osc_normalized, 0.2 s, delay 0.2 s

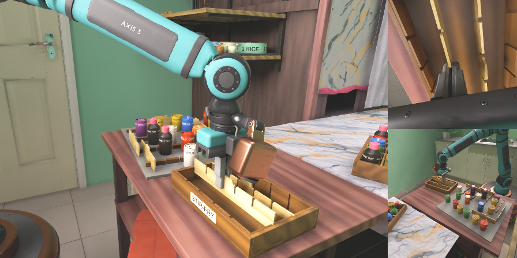R 639 -444 58, 1 0 -100, 100 7 1, 3. Camera 332 -891 347, 44 84 -31, 89 -46 2

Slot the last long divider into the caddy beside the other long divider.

[0.000, 0.000, -0.030, 0.000, 0.000, 0.000, 1.00]
